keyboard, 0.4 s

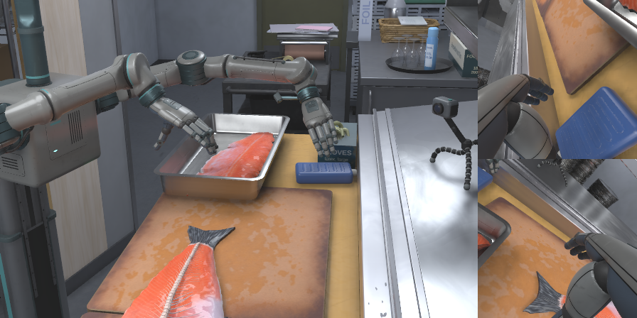R -137 511 1342, 5 100 -1, 95 -5 -30, 93, tips 15 -27 114, 21 120 108, 4 121 112, -12 122 109, -29 116 87. L 217 613 1612, 31 95 0, -1 0 100, 93, tips 15 17 118, 21 -111 115, 4 -113 119, -13 -113 115, -28 -109 93. Camera 1626, -1 37 93, 100 2 0

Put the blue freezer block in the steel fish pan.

R> d2 f1 w1 L> d1
